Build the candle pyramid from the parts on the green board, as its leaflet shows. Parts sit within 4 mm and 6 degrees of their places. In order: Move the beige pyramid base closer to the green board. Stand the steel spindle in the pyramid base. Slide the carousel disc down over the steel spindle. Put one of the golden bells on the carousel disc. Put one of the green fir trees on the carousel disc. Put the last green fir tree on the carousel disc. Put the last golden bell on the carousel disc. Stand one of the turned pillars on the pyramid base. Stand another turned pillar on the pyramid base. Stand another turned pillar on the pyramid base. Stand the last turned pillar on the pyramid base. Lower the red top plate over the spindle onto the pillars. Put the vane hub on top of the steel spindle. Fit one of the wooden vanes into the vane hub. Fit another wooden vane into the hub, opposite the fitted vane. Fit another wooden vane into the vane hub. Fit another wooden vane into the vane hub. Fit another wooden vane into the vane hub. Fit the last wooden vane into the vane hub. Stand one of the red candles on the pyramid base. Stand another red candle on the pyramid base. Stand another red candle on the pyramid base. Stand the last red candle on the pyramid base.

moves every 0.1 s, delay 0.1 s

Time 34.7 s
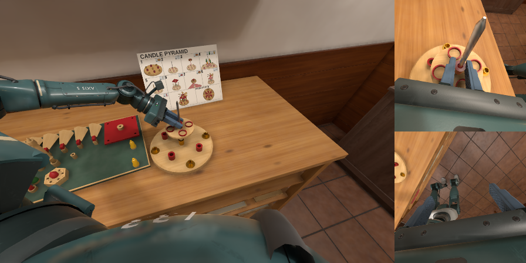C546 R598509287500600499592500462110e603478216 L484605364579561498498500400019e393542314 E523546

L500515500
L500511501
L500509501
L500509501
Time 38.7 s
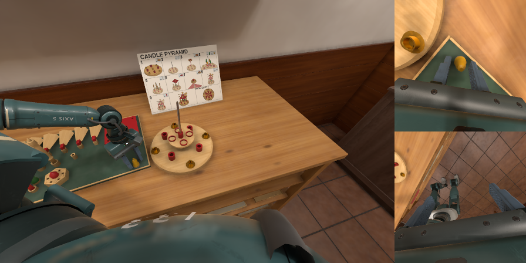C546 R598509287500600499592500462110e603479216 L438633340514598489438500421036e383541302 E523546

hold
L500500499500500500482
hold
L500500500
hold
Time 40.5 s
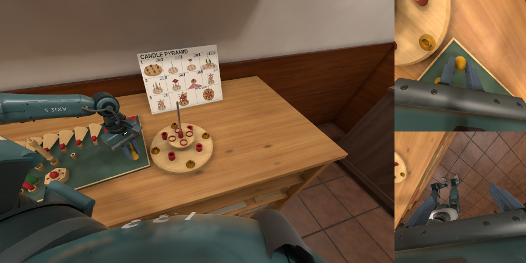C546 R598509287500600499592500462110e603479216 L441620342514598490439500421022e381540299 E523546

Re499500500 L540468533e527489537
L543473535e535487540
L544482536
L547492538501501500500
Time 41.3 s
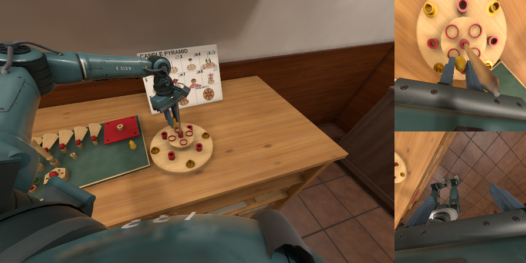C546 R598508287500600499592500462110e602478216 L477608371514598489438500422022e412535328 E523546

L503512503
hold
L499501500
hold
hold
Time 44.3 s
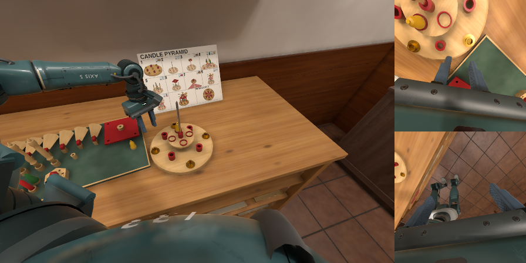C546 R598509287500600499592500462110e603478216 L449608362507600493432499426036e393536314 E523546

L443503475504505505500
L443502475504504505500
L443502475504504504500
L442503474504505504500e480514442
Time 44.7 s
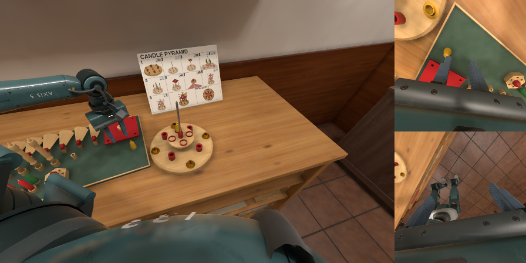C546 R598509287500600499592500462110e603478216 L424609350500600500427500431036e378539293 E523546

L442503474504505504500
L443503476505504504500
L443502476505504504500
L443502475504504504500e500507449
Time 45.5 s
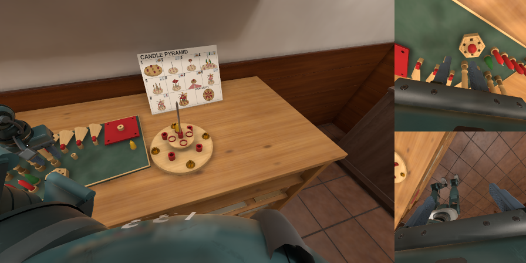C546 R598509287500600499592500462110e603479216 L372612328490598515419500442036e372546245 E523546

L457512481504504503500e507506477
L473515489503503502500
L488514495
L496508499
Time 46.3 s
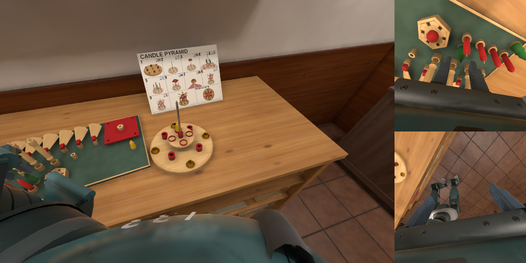C546 R598509287500600499592500462110e603478216 L352618319486597522415500447036e374548235 E523546

L495517504
L494523506e498508511
L495525506e499511510
L497523505
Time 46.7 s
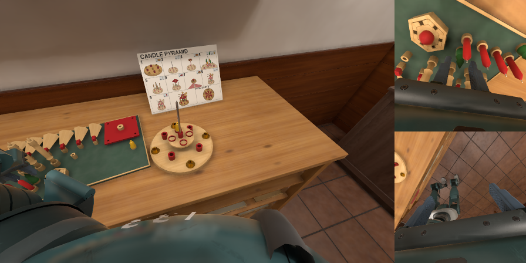C546 R598509287500600499592500462110e603478216 L351626321486597521415500447036e374550238 E523546

L498518504
L499509503
L499503500
hold
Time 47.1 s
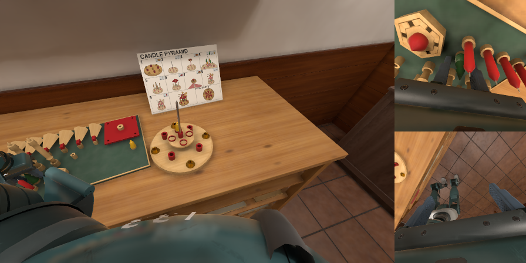C546 R598509287500600499592500462110e603478216 L350632323486597522415500447036e373553242 E523546

hold
L500500500500500500483
hold
hold
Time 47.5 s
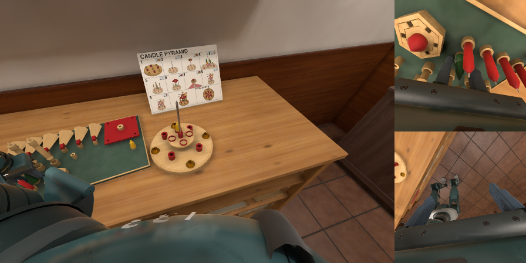C546 R598509287500600499592500462110e603478216 L350633323486597522415500447027e373553242 E523546

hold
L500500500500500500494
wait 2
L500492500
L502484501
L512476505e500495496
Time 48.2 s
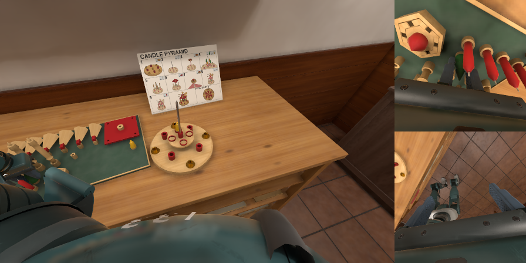C546 R598509287500600499592500462110e603478216 L350631323486597522415500447022e373552242 E523546

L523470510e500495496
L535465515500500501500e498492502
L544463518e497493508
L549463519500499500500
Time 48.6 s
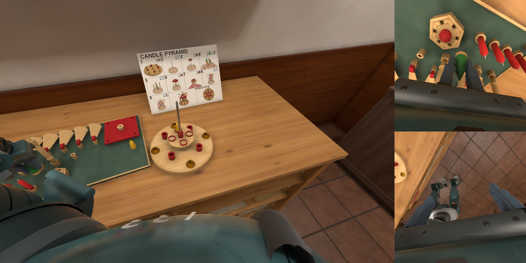C546 R598508287500600499592500462110e603478216 L359618327486596522415499447023e373549241 E523546

L551464519500498500500
L553467517500497500500e495496525
L555468516501497500500e497498533
L556471515501495500500e497495538
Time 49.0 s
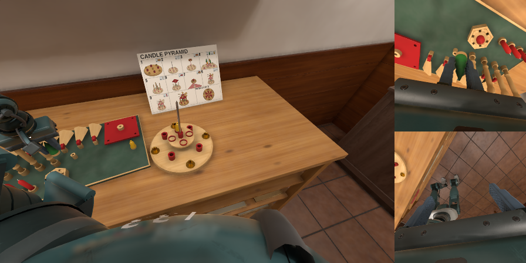C546 R598509287500600499592500462110e603478216 L382602335484596522417499444022e371547250 E523546

L557475513500494500500e500494547
L559480510500492500500e503491552
L560484508501490501500e508489557
L561491504501489501500
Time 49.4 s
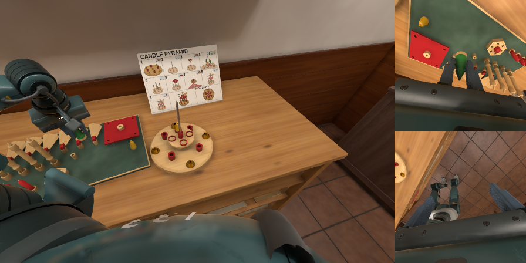C546 R598509287500600499592500462110e603478216 L408591341482596521422499437022e371544270 E523546

L563496501501487500500
L564502498500485501500
L563504498500485501500
L564505500501485501500
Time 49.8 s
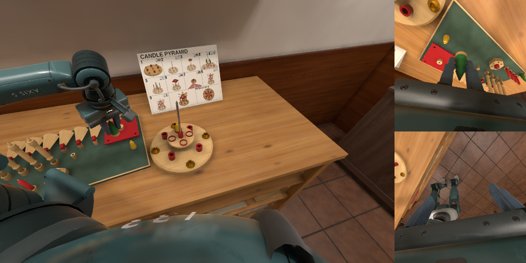C546 R598509287500600499592500462110e603478216 L436589341476595518436498423022e381537299 E523546

L563505503501485501500
L563504506501486501500e564491549
L564504509501487501500e568493541
L562504515502488501500e567497531
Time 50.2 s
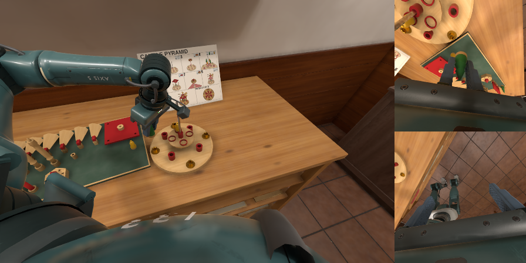C546 R598509287500600499593500462110e603478216 L464591342470594513455498411022e406532325 E523546

L559506521501488501500e565502523
L548515530500483499500e556508515
L534527536500476497500
L514537538500472495500
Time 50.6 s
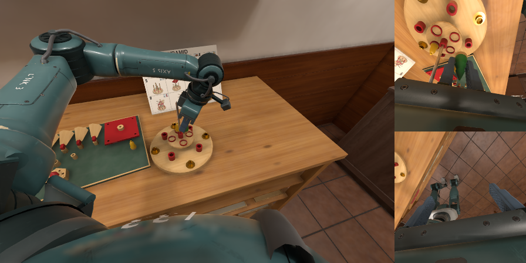C546 R598509287500600500592500462110e603478216 L489594351466594506475497403022e434533336 E523546

L496539534501473493500
L488532526502478494500
L488522517502485496500
L494510509501493498500
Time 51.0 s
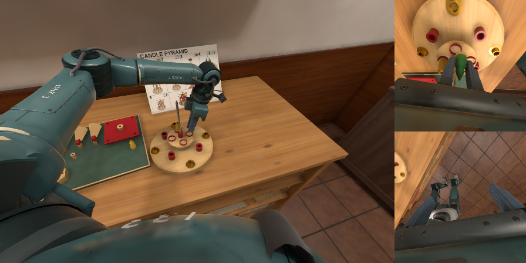C546 R598508287500600499592500462110e603478216 L491609365473596494514497401022e439542336 E523546

L497503503
hold
hold
hold
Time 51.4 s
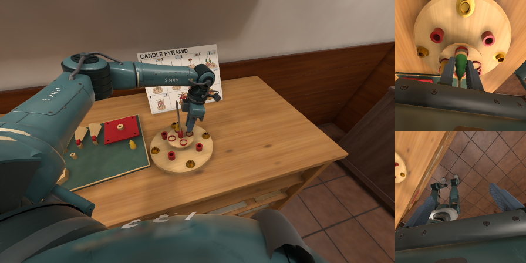C546 R598508287500600499592500462110e603478216 L490612367476597493520498402022e438543336 E523546

L500500501
L500501500
L500504499500500499500
L499506499
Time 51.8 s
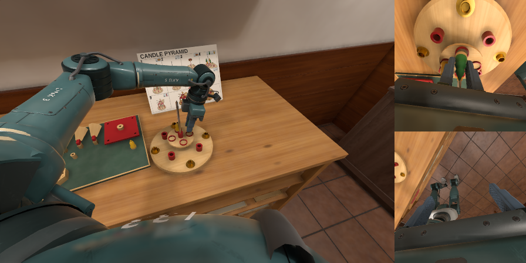C546 R598508287500600499592500462110e603478216 L490612367476597493520498402022e438543336 E523546

L499505499500500499500
L499505499500500499500
L499505499
L500506500
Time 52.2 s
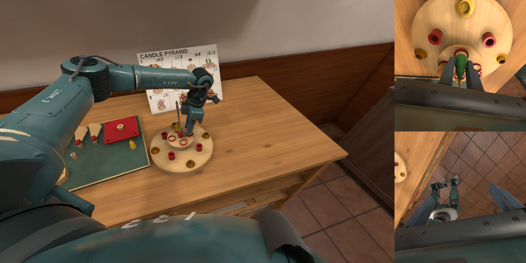C546 R598508287500600499592500462110e603478216 L489615366477597493520498402022e437544336 E523546

L500506500
hold
L500501500
hold
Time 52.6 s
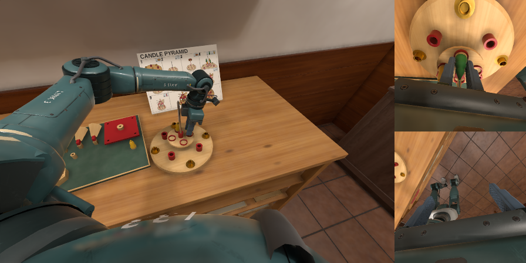C546 R598508287500600499592500462110e603478216 L489617367477597493520498402022e437545336 E523546

hold
L500501500500500500510
L500501500500500500507
hold
hold
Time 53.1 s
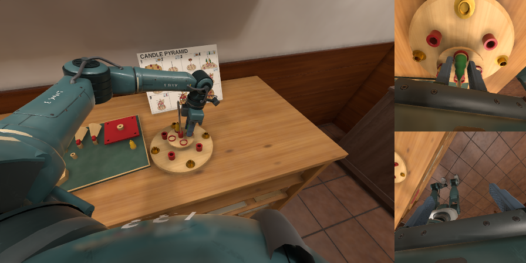C546 R598508287500600499592500462110e603478216 L489617366477597493520498402029e437545336 E523546

L501495500
L503488501
L505480502
L506473502
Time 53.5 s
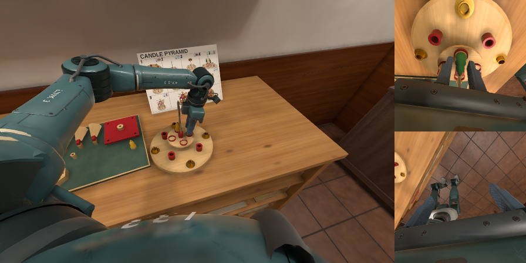C546 R598508287500600499592500462110e603478216 L490613367477597493520498402029e437544336 E523546

L506464502
L505457502500498499500
L502448501501496499500
L498442499501495499500
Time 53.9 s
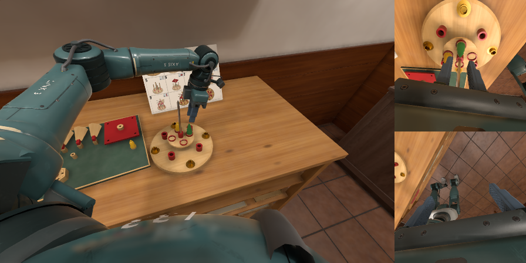C546 R598508287500600499592500462110e603478216 L492596367478597493522498403029e438538336 E523546

L486448493501491497507
L468463484502486496500
L453482477503484496500e442491482
L446499474504483496500e436500475
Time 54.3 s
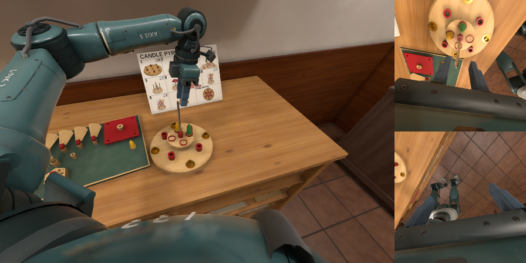C546 R598509287500600499592500462110e602478216 L483576363484599493538500407036e427529334 E523546

L446511473503483496500
L445516473503483496500
L446517474503484496500
L445517473503484496500
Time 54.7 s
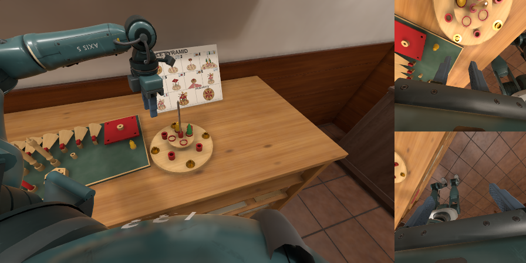C546 R598508287500600499592500462110e603478216 L459581351492600496560501420036e400531320 E523546

L445517473503483496500
L445517474503483496500
L447517475503484496500
L446517475504484497500
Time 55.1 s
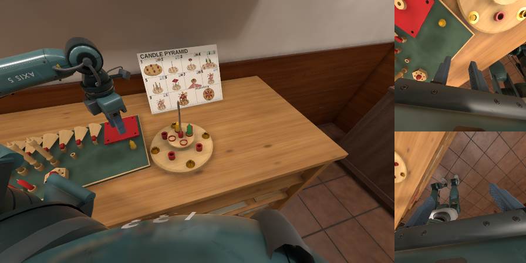C546 R598508287500600499592500462110e603478216 L434588340500600500578501438036e379538295 E523546

L445516474504484498500e482510428
L446516475504484498500e490512429
L446516476505484498500
L445517475505484499500
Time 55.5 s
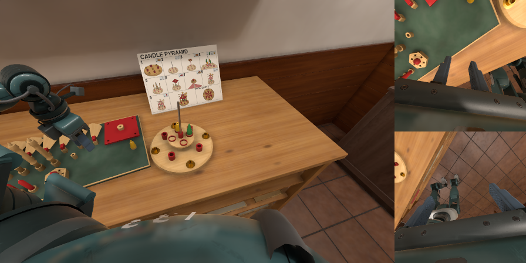C546 R598509287500600499592500462110e603479216 L410596329503600508591500459036e370543263 E523546

L444516475505484499500
L444516475505483500500e513508447
L444516475505483500500e515508454
L444516476506484500500e516507462
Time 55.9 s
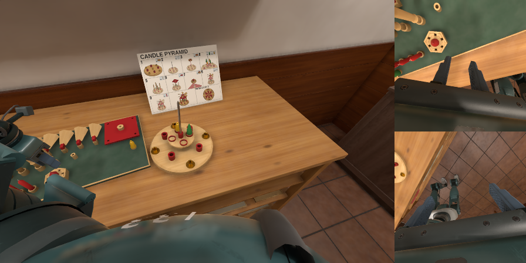C546 R598509287500600499592500462110e603478216 L385603317501599516599502483036e374545236 E523546

L443516476506484501500e515503468
L444516475505484501500e511487475
L445516475505484500500e505472487
L444516475506483500500e502467495
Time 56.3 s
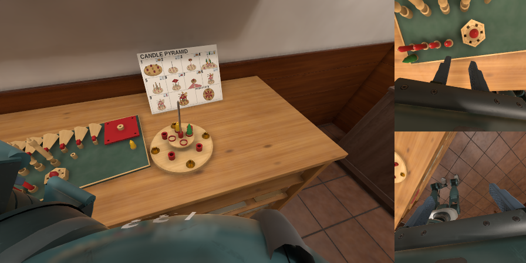C546 R598509287500600499593500462110e603478216 L360610306496597524600502508036e380545222 E523546

L444516476506484501500e499473502
L447514477505485501500e498482505
L457512481504488500500e497490507
L470508487503491500500e497493507
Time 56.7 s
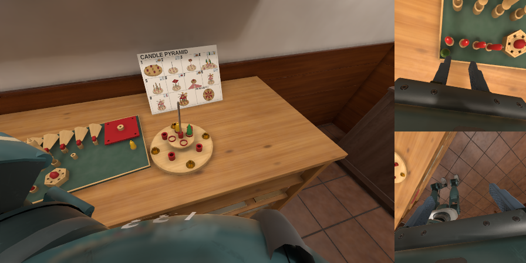C546 R598509287500600499592500462110e603478216 L336617296490595530595500531036e380533222 E523546

L482504492502494501500e498494505
hold
hold
hold
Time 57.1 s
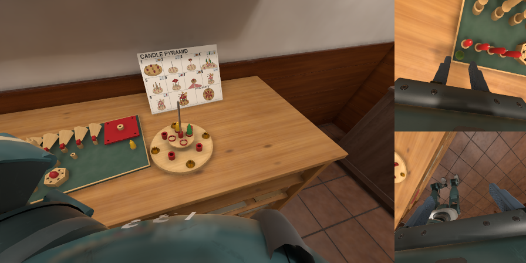C546 R598509287500600499592500462110e603478216 L330619293487594532593500538036e379531224 E523546

L500500500
L500505501
L500512503e495499510
L499519505e493502514
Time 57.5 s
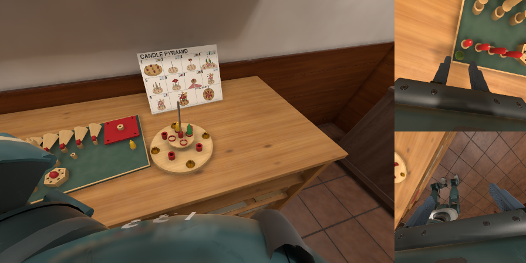C546 R598509287500600499592500462110e603478216 L330620293487594532593500538036e379532224 E523546

L497523506e493508514
L497523507e494513512
L497519507
L498512505
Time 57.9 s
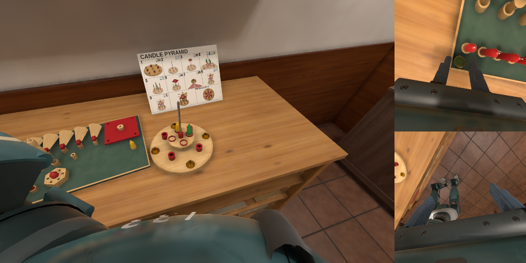C546 R598509287500600499592500462110e603478216 L329630296487594532593500537036e376535230 E523546

L499505501
L500501500
hold
L500500500500500500482
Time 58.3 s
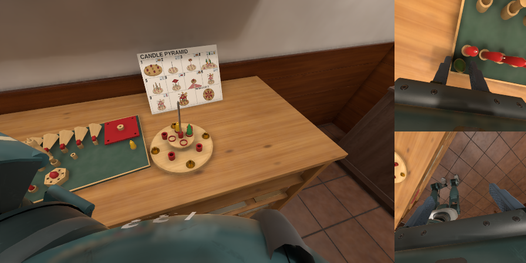C546 R598509287500600499592500462110e603478216 L328632297487594532593500538036e375537232 E523546

hold
hold
hold
hold
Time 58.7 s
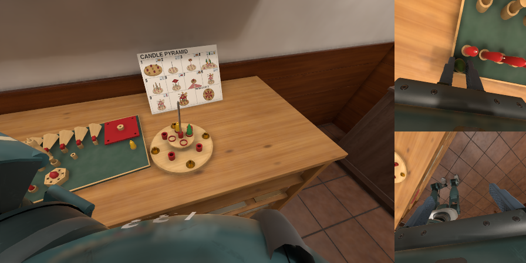C546 R598509287500600499592500462110e603478216 L328632297487594532593500538022e375537232 E523546

hold
L500500500500500500494
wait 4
L500493500
L503486501500501500500
L516483503500504500500
L531484507500507500500
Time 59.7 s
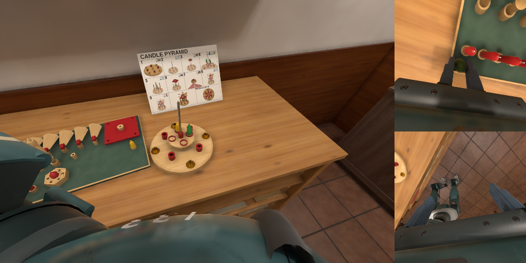C546 R598509287500600499592500462110e603478216 L329629297487594532593500537022e375535231 E523546

L545487510500510500500e503471502
L556491512500512499500e503468507
L561493513500513499500e502473511
L561493514500514499500e502477512
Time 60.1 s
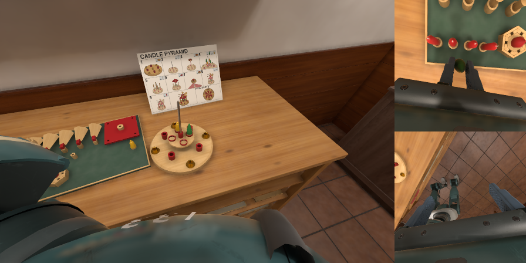C546 R598509287500600499592500462110e603478216 L348623301492594533597500523022e377522231 E523546

L562493514500514499500e501481514
L563493514500514499500e500486513
L562492514500513499500e499495510
L561493514500513499500e496504508
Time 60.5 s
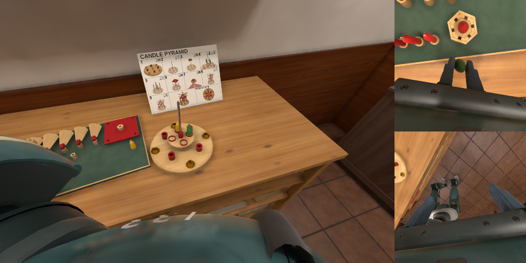C546 R598509287500600499593500462110e603478216 L375620307499594534600500502022e377513237 E523546

L561493516500514499500e493511512
L559493519500514499500e490514518
L557493522499514499500e489519528
L555492525499514499500
